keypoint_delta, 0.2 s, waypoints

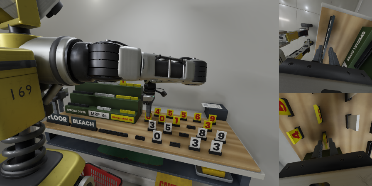R 61 332 724, 0 100 0, -27 0 -96, 22. L -431 305 677, 0 100 0, 28 0 96, 22. Base. Camera 399, 1 28 96, 100 -2 0

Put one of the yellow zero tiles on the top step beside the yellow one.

R500502500495499479507499521 L500500500 B500500500
